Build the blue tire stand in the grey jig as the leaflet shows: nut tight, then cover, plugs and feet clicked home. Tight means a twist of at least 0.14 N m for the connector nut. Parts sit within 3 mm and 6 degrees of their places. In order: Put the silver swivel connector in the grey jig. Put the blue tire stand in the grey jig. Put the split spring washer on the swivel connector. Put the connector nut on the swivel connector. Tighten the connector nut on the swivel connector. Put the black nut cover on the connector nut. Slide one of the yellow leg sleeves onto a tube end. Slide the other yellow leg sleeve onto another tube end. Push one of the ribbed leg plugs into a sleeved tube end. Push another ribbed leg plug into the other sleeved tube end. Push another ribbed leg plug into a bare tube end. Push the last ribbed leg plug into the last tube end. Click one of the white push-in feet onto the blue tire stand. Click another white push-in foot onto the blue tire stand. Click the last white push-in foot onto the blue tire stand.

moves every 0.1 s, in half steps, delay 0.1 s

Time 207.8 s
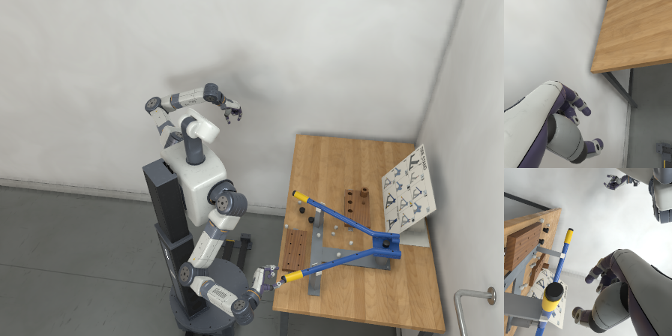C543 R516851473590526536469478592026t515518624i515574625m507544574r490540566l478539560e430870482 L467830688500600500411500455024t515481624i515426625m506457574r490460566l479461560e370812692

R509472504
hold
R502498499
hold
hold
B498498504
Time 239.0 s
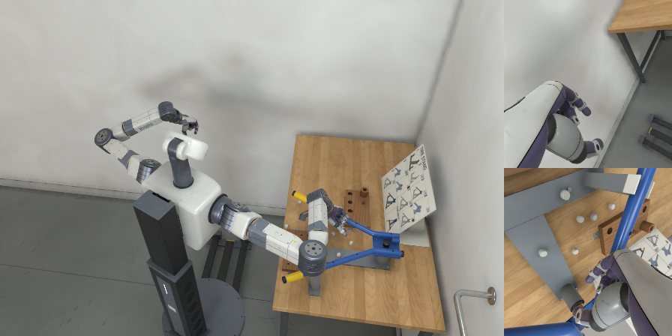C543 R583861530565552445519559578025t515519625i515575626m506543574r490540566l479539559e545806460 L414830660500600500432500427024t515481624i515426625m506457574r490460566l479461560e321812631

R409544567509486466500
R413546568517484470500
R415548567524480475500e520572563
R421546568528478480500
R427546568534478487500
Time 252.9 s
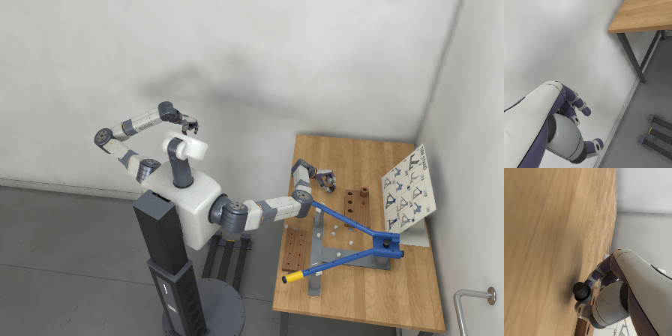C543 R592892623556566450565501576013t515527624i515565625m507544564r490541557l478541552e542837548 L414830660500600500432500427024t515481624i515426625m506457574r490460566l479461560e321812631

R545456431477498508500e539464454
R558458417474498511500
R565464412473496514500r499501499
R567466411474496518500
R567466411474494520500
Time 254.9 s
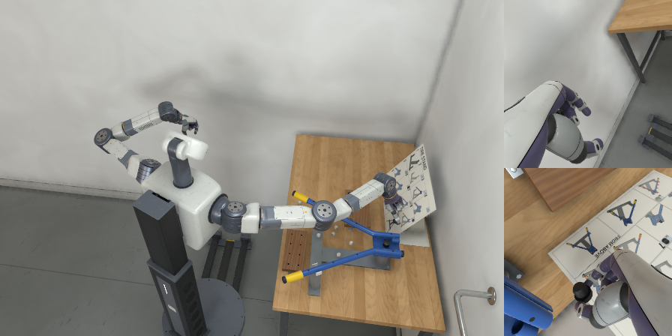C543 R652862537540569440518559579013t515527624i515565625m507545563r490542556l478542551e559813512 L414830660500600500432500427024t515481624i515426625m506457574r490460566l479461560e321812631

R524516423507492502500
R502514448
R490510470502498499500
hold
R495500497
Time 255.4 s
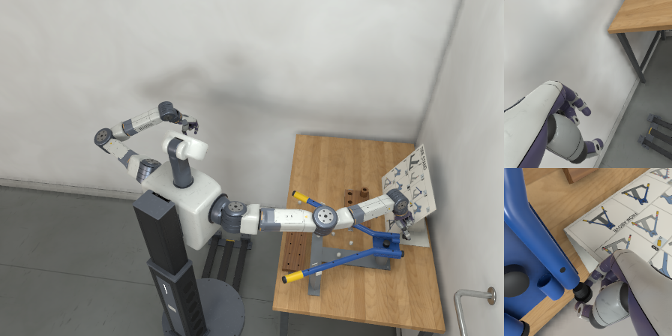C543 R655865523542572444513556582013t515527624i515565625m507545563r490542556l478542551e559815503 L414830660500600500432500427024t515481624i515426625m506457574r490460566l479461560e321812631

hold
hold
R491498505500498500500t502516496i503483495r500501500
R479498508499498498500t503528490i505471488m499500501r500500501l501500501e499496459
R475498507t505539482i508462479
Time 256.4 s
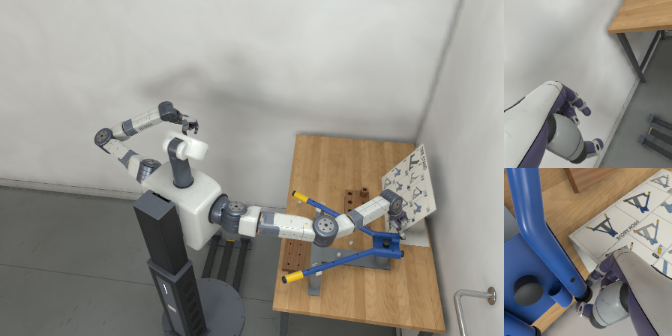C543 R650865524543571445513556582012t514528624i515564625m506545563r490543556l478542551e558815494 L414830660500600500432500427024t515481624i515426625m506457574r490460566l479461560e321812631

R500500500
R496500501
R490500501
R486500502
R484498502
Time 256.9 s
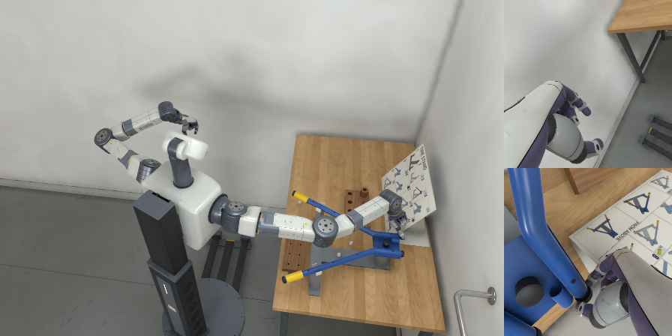C543 R649865525543571445513556582012t514528624i515564625m506545563r490543556l478542551e557815492 L414830660500600500432500427024t515481624i515426625m506457574r490460566l479461560e321812631

R488500503
R492500502
R492498502
Rt508541481
hold
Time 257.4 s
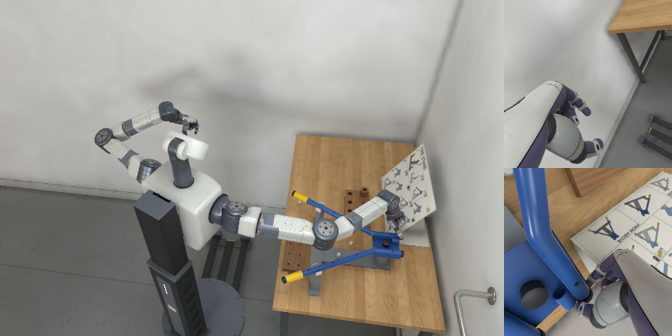C543 R648865525543571445513556582011t514528624i515564625m506545563r490543556l478542551e557815490 L415830660500600500432500427024t515481624i515426625m506457574r490460566l479461560e321812631

Rt506532487i506469486
Rt502511497i502489497
Rt500499500i500501500
Rt500497500i500503500
Rt500496500i500503500
hold
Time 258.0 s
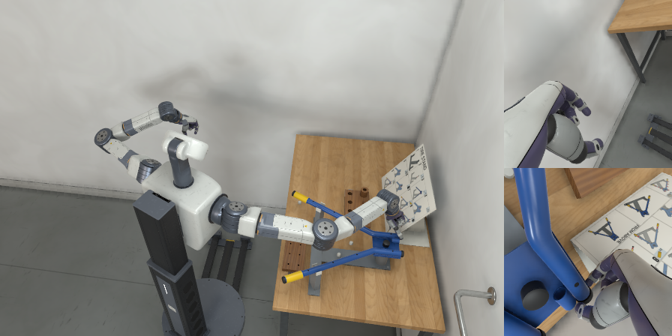C543 R647865525543571445513556582017t513525624i514569626m506545563r490543556l478542551e557815490 L414830660500600500432500427024t515481624i515426625m506457574r490460566l479461560e321812631

R502500499
R510500497
R520500497i501499499
R524500496t501499500m500500501
R524500497t501500500m500499505r500500503l501498503
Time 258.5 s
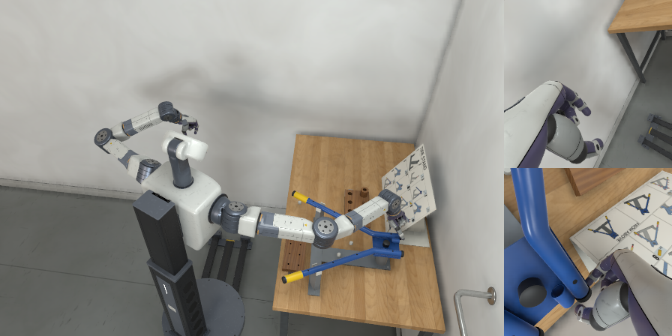C543 R650865524543571445513556582019t513523624i515569625m506545563r490543556l478542551e558815494 L414830660500600500432500427024t515481624i515426625m506457574r490460566l479461560e321812631

R516500498m500500506r500498506l500498505
Rt501501500m500500506r500499504l500499504
Rm500500503r500497504l500500502
Rt501505500i500497500m500499506r500499505l501499504
Rt501511500i500491500
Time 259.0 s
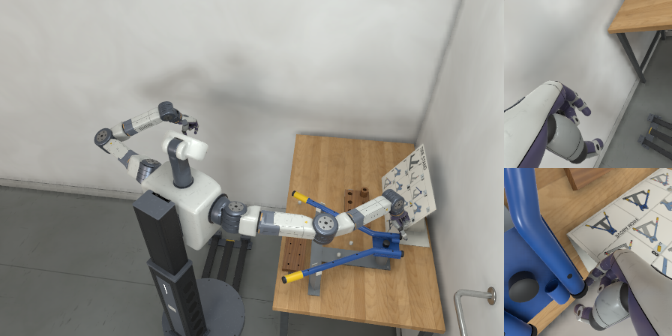C543 R652865524543571445513556582017t515525624i516569625m506543571r490540564l478539557e558815496 L414830660500600500432500427024t515481624i515426625m506457574r490460566l479461560e321812631

Rt500511500i500491500m500500503
Rt500502500i500497500r500500501
Rt501510497i501491497m500501499r500500499l500501499
Rt500503500i500497500m500501500r500499500l500501500
Rt500501501i500499501l500500501
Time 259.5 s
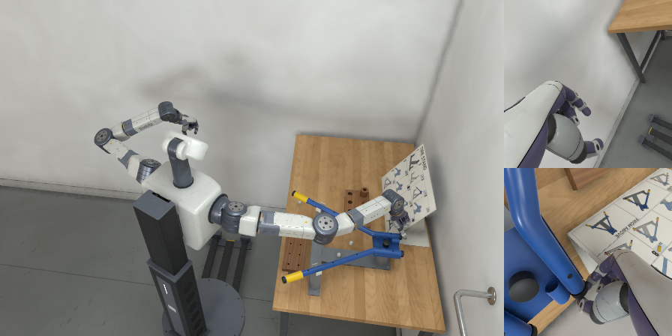C543 R652865524543571445513556582000t515538623i516557624m506544574r490540565l479539559e558815496 L414830660500600500432500427024t515481624i515426625m506457574r490460566l479461560e321812631

Rt500499501i500501502m500500501r500500501
Rt501513496i502488496m500500499r500501499l500500499
Rt503528487i505473487m500500497r500500497l501500497
R498500501t501505499i501495499m500500499r500500499l501500500
R488500503t502510496i502490496m500500498r500500498l500500499
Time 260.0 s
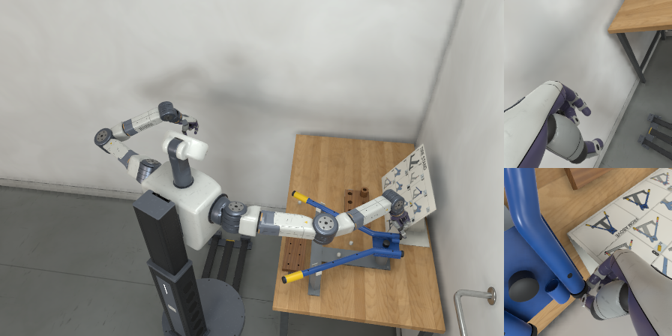C543 R652865524543571445513556582000t514543622i517552624m506544572r490540564l479539558e558815496 L414830660500600500432500427024t515481624i515426625m506457574r490460566l479461560e321812631

R476498504t503515494i503484493m500500497r500500497l500500497
R472500504t503511496i502488495l501500497
R470500504t503506498i501492497m500500497r500500497l501501498
Rt504502499i501495498m500500497r500500497l501501498
Rt504500500i501496498m500500497l500500498
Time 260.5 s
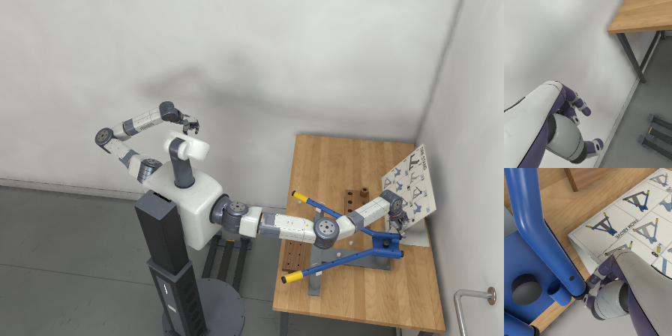C543 R651865524544571445514555582000t510543622i516556625m506544568r490540560l479540554e557815491 L415830660499600500432499427024t515481624i515426625m506457574r490460566l479461560e321812631

R485498504t505500501i501496499m500500497r500501498l500501498
R496498501t506500501i501495499r500501500l500501499
R504496501t507499501i501497499m500500501r500501501l500500501
R508498498t506494501i500502499m500501504r500500504
R508498498t504485501i499512500m500500505l500499505
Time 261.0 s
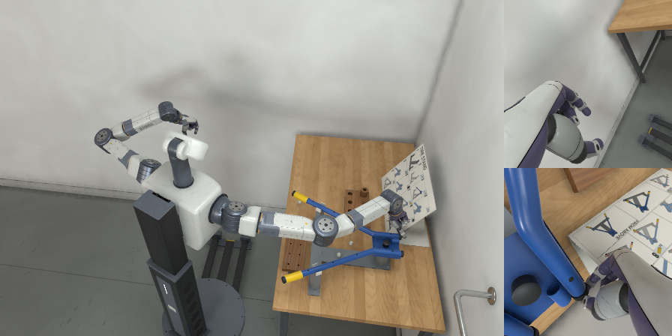C543 R651865524543571445513556582000t513539623i516557625m506545567r491541560l479540554e558815495 L414830661500600500432500427024t515481624i515426625m506457574r490460566l479461560e321812631

Rt503484501i499513500
Rm500500502r500500502l500499504
Rt500496500m500500502r500500502l500500502
Rm500500502
R498500501r499500502
R484500502i500499500m500500502
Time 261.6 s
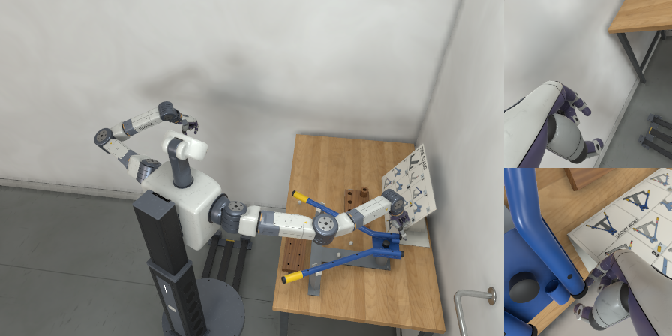C543 R652865524543571445513556582019t515524624i515570625m507544572r490541564l478539559e558815496 L414830660500600500432500427024t515481624i515426625m506457574r490460566l479461560e321812631

R472500504t500501500
R476500503m500499501r500500501
hold
hold
Rt500504500i500497500
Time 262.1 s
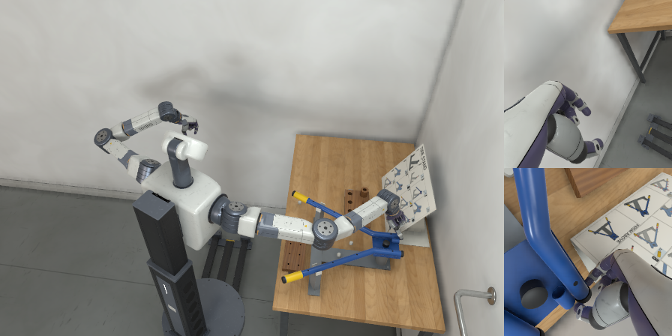C543 R648865525543571445513556582017t515524624i515569625m507543574r490540566l478539559e557815491 L414830660500600500432500427024t515481624i515426625m506457574r490460566l479461560e321812631

hold
Rt500499500i500497500
Ri500496500
hold
Ri500495500
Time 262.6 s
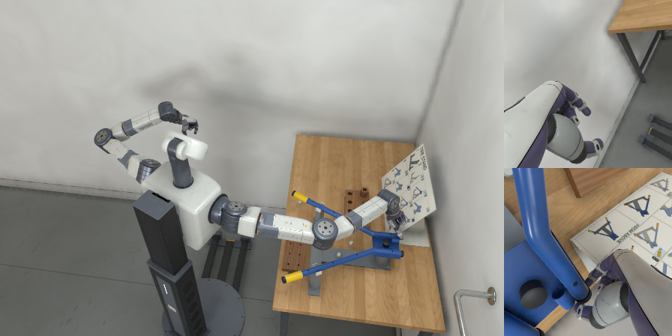C543 R648865525543571445513556582016t515524624i515566625m507543574r490540566l478539559e557815491 L414830660500600500432500427024t515481624i515426625m506457574r490460566l479461560e321812631

Rt501507499i501494499
Rt501518496i502484495m500500497r500500497l501500498
Rt502521494i503481493
R504500499m500500497r500500497l501500497
R508500498t502520494i504480493m500500497r500500497
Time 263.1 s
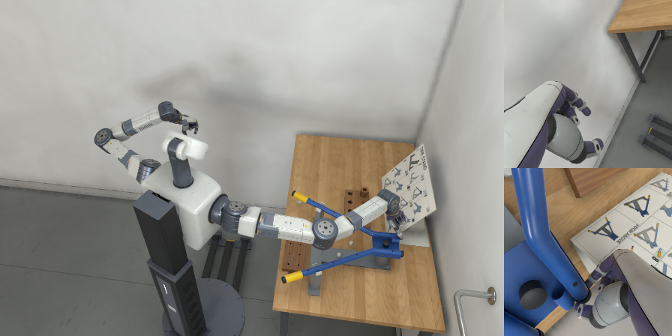C543 R648865525543571445513556582012t515527624i515564625m507543571r490540563l479539557e557815491 L414830660500600500432500427024t515481624i515426625m506457574r490460566l479461560e321812631

R508500498i503480493m500500497l501500498
Rt501524493i503476491m500500497r500500497l500500498
Rt501528490i504472488m500500497l500500498
Rt502532488i506469486m500500497r500501497l500500498
Rt503536485i507466483m500500497r500501497l500501498
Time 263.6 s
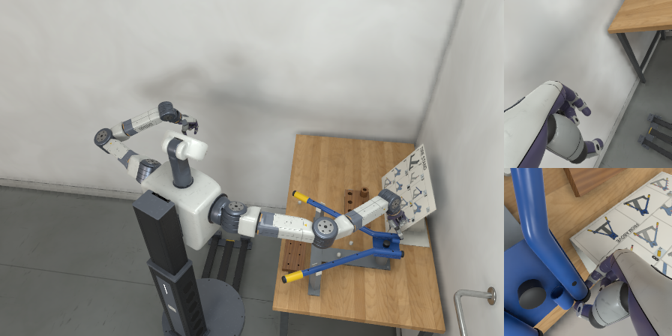C543 R649865525543571445513556582012t516527624i516563625m507544566r490540559l479540554e557815492 L414830660500600500432500427024t515481624i515426625m506457574r490460566l479461560e321812631

Rt501519494i503482493m500500499r500500499l500500499
R499502498t500499500i499500500m500500502r500499502l500500501
R498502499t500497500i500502500m500500502
Rt500496500i499504500
Rt500493500i500508500m500500502r500500502l500500502
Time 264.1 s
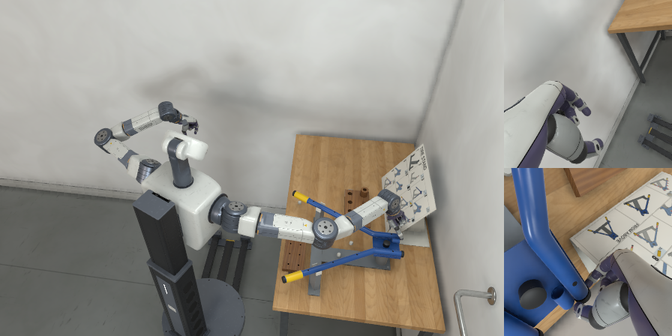C543 R648865525543571445513556582016t516524624i515567625m507544566r490540560l478540554e557815491 L414830660500600500432500427024t515481624i515426625m506457574r490460566l479461560e321812631

Ri500509500r500501503
Rt499497500i500505500m499500506r500501503
Rt499500500i500501500r500501503l500500502
Rm500500504r500500502
R502496501m500500502r500500502
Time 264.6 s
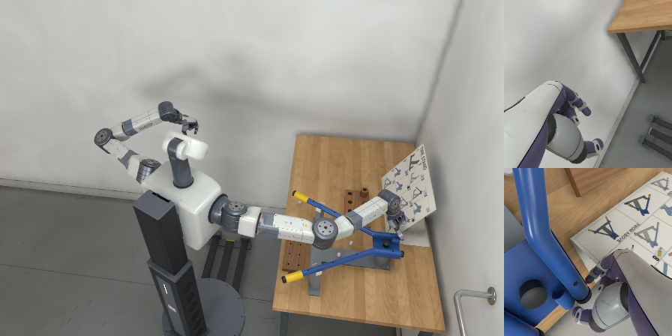C543 R648865525543571445513556582025t515519624i515574625m506543573r490541564l478540557e557815491 L414830660500600500432500427024t515481624i515426625m506457574r490460566l479461560e321812631

R510478508l500500502
R514458513r500500501
R503446510504502501500l501500501
R481448499509504502500t500504500i500496500l501499501
R445458482515508502500t501510498i501490498r500500499l501499500
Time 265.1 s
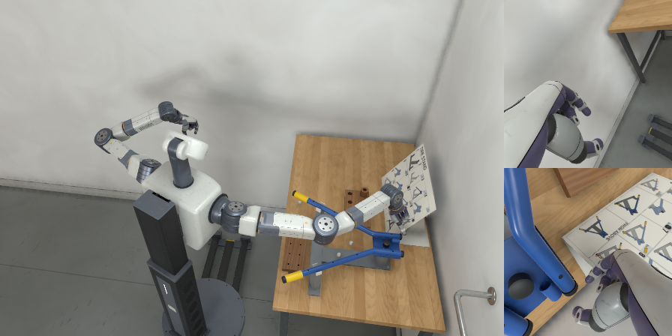C543 R649856526542573446514554583023t515520624i515573625m506543574r490541566l479539559e558812492 L414830661500600500432500427024t515481624i515426625m506457574r490460566l479461560e321812631

R412470468521512502500t500503500i500497500r500500501l500500501
R390486464528514503500t501512497i501488497m500500499r500500499l500500499
R381498469530516504500t499497501i499502501m500500501r500500501l500500501
R378512478533518505500t500510498i501490498m500500499r500500499l500500499
R376524489533518507500t499494502i499506502m500500501r500500501l500500501e429458393
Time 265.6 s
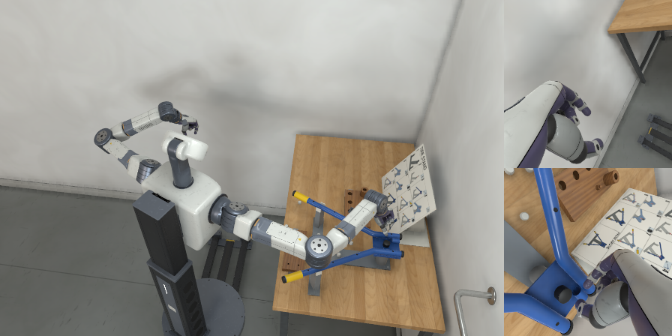C543 R623853520536584459523535591010t515529623i516564624m506543574r490540566l479539559e545806461 L414830660500600500432500427024t515481624i515426625m506457574r490460566l479461560e321812631

R379538498533518507500e430466412
R384550507533518507500i499507501e435468429
R391564511533516507500t500497500e443470445
R402574513531516506500e453476459
R411586510526514505500e465486470
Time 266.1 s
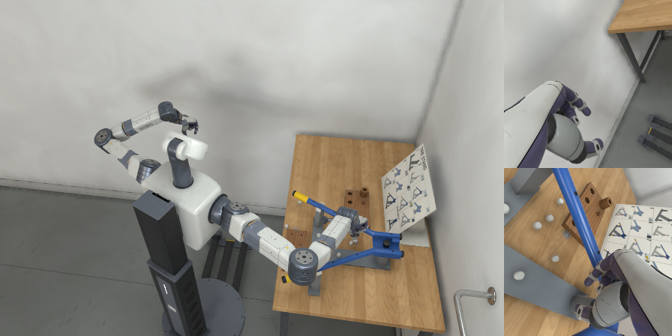C543 R596866522527594478535512593018t515524624i515569625m506543574r490540566l479539560e531798444 L414830660500600500432500427024t515481624i515426625m506457574r490460566l479461560e321812631

R424592509524512504500
R447588504518510503500
R469574502513506503500
R488544501507504502500
hold
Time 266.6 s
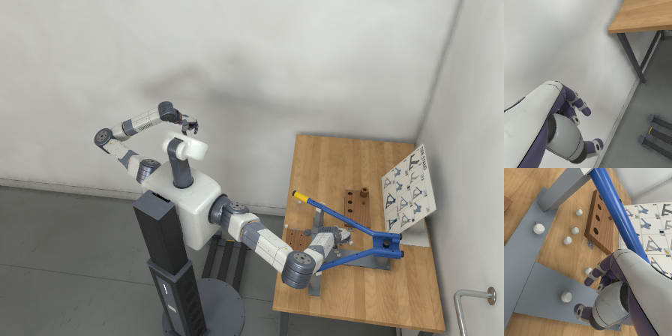C543 R584884523524597489542500591018t515524624i515569625m506543574r490540566l479539560e529798442 L414830660500600500432500427024t515481624i515426625m506457574r490460566l479461560e321812631

R500502500
hold
hold
R504514499
R505528496
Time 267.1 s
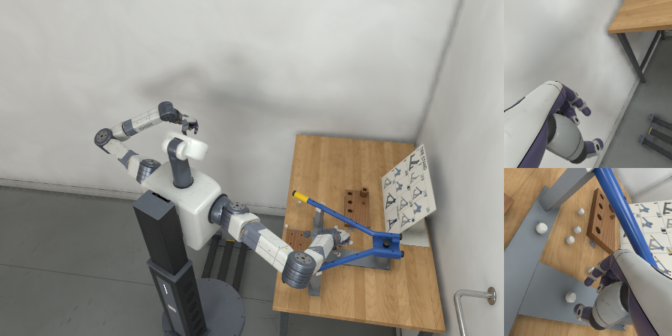C543 R584885523523597489542500591018t515524624i515569625m506543574r490540566l479539560e529799443 L414830660500600500432500427024t515481624i515426625m506457574r490460566l479461560e321812631

R505536496
R504532499
R504530499
R503528497
R501518498
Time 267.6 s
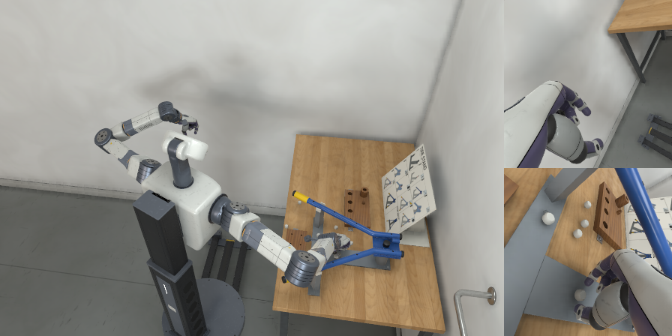C543 R585893522523597489542500591018t515524624i515569625m506543574r490540566l479539560e532801445 L414830660500600500432500427024t515481624i515426625m506457574r490460566l479461560e321812631

hold
hold
Rt500506500i500495500
hold
Rt500505500i500495500
Rt500504500i500495500
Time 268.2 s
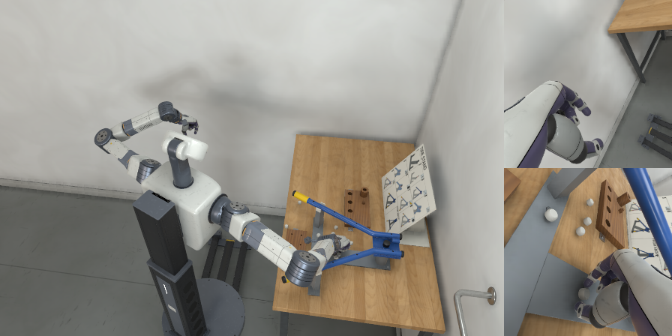C543 R585894522523597489542500591011t515529624i515565625m506543574r490540566l479539560e533801445 L414830660500600500432500427024t515481624i515426625m506457574r490460566l479461560e321812631

Rt500504500i500495500
Rt500504500i500495500
Rt500501499i500498499
Rt501505498i501494498m500500499r500500498l500500499
Rt501510497i501490497m500500497r500500497l501500497
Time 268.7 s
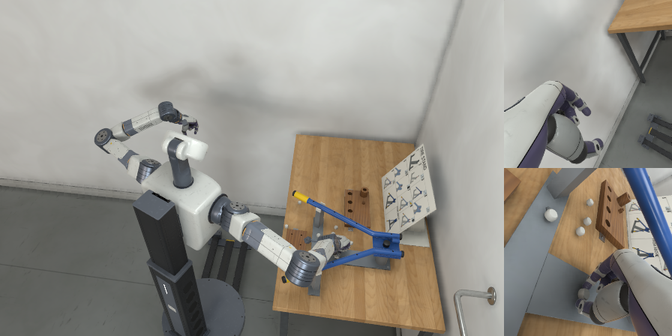C543 R585894522523597489542500591006t515531624i515561625m506543574r490540566l479539560e532801445 L414830660500600500432500427024t515481624i515426625m506457574r490460566l479461560e321812631

Rt502512497i502490497
Rt501511497m500500497r500500497l501501497
Rt501511497i502490497m500500497r500500497
Rm500500497r500500497l500500498
Rm500500497r500500497l500500498
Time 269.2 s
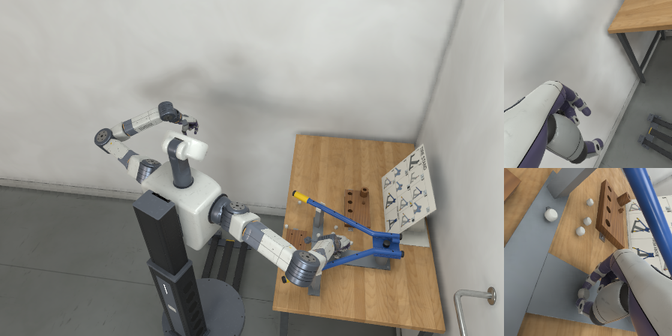C543 R585894522523597489542500591005t515532624i516560625m506543570r490540562l479540556e532801445 L414830660500600500432500427024t515481624i515426625m506457574r490460566l479461560e321812631

hold
Rt502511497m500500497r500500497l500501498
R502488501
R502466501m500500497r499501498l500501498
R513440501e484482488
R531418498500498500500e481480484
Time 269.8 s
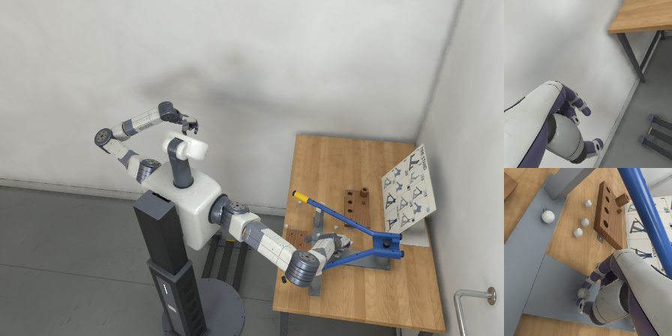C543 R586890523523597489542500591005t515532624i516560625m507544565r490541557l479541552e531799444 L414830660500600500432500427024t515481624i515426625m506457574r490460566l479461560e321812631

R548408495502494499500i501489496m500501499r500501499l500501499e484486488
R560406494502490499500
R571410495501488498500
R580414497501486498500
R586426497501484498500
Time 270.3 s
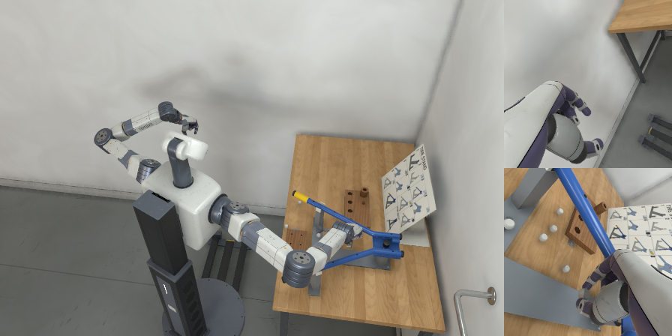C543 R599868521525596491536499593005t515532624i516560625m507545563r490542556l478542551e530798443 L414830660500600500432500427024t515481624i515426625m506457574r490460566l479461560e321812631

R593434499499482498500
R599446504499482498500m500501499r500501499
R607454510499484498500
R605466512499486498500
R602478515499488498500
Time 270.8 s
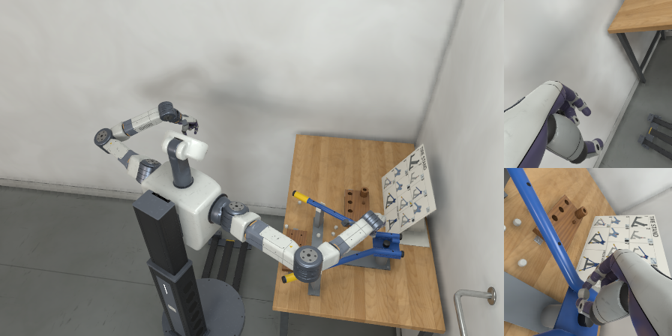C543 R623854522527596495523498597006t515532624i516560625m507546562r490543556l478542551e542805456 L414830660500600500432500427024t515481624i515426625m506457574r490460566l479461560e321812631

R580498513499492498500
R555520510499494498500
R528526505
R511518501
hold
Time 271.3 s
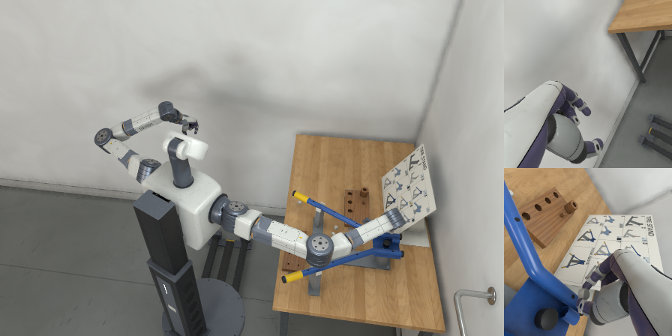C543 R638855525528596497516498599006t515532624i516560625m507546562r490543555l478542551e550809469 L414830661500600500432500427024t515481624i515426625m506457574r490460566l479461560e321812631

hold
R499500498
hold
hold
R502510499498500501500
R502518499496500501500
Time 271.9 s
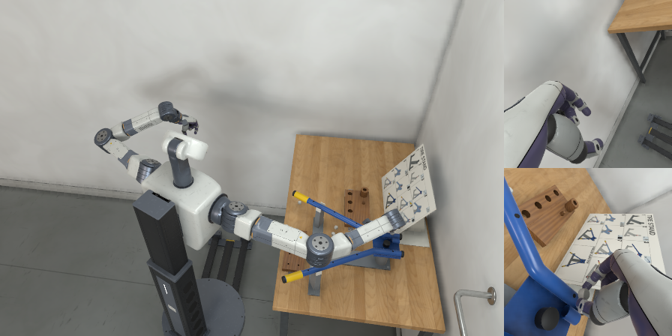C543 R638856525528596497517498599006t515532624i516560625m507546562r490543555l478542551e550809469 L414830660500600500432500427024t515481624i515426625m506457574r490460566l479461560e321812631

R502522499
R502520499498500501500
R500512500
hold
hold
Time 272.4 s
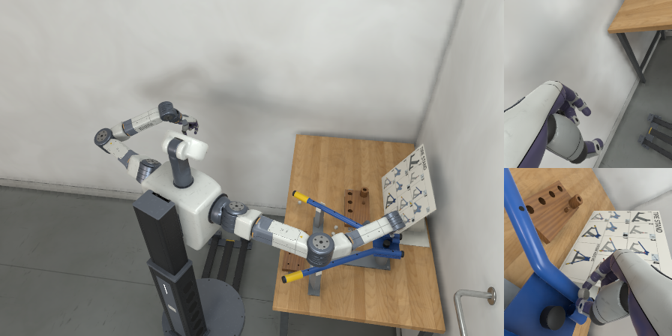C543 R638860525528596495517500599006t515532624i516560625m507546562r490543555l478542551e550810469 L414830660500600500432500427024t515481624i515426625m506457574r490460566l479461560e321812631

R500510500t502515495i502486495m500499501r500500501
R500520500t504527489i505474488m500499502r500500502l501499501
R500522500t506539479i508463478
R500526500i508462478m499500500r499500500
R502524499499498502500t507538480m500500499
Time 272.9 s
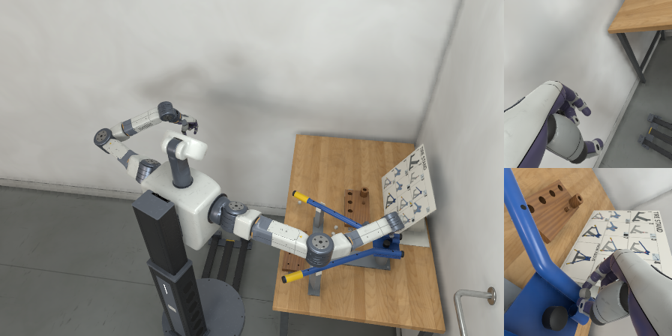C543 R638861525528596496517499599003t514534623i516560625m507544564r490542557l479541552e550810469 L414830660500600500432500427024t515481624i515426625m506457574r490460566l479461560e321812631

R502522499r500501499l500501499
R502514499
R502504499
R502498499
R500492500
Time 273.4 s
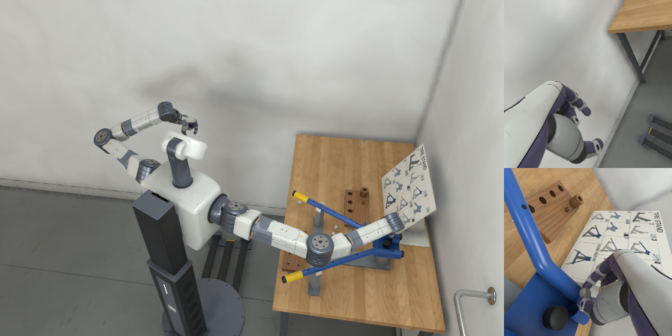C543 R638861525528596496516500599003t515534623i516560625m507544563r490543556l478542551e550810470 L414830660500600500432500427024t515481624i515426625m506457574r490460566l479461560e321812631

R500492500
R500492500
hold
hold
R498496501t503521492i504479491
R498498501t499500500i499500500
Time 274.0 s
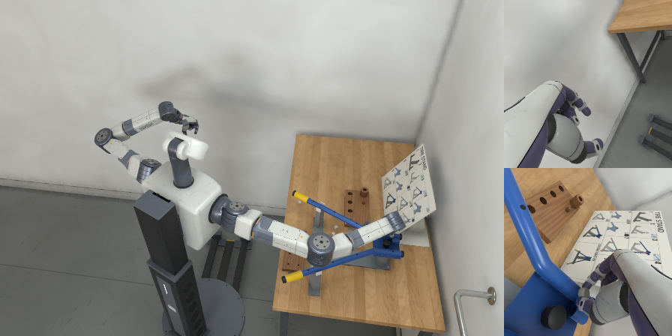C543 R639861525527596495516500599004t516534624i518560625m507544563r490543556l478542551e550810470 L414830660500600500432500427024t515481624i515426625m506457574r490460566l479461560e321812631

Rt499498500i497502500
Rt499496500i498503500
Rt500492500i499507500m500500502r500499502l500499501
R500502500t500493500i499508499m500497504r500498505l501497503
Ri499504499m500498507r500499504l500499504
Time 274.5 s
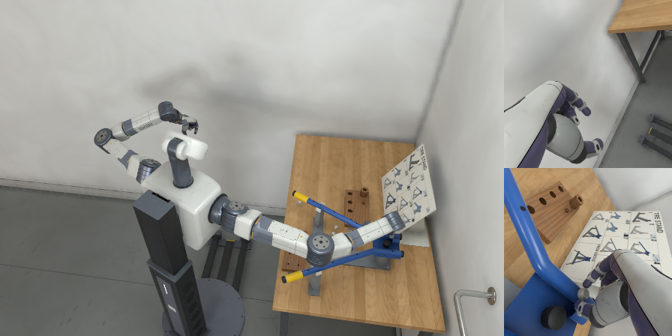C543 R638860525528596495516500599015t516526624i516568625m507543565r490542559l478541552e550810470 L414830660500600500432500427024t515481624i515426625m506457574r490460566l479461560e321812631

Rt499499500i499501500m500499507r500497504l500499503
Rm500501506r500498504l500501504
R498488501t500499500m499502504r500500502l500500502
R496466501m499501502r500500502l500500502
R491452507501500502500r500500502l500500502
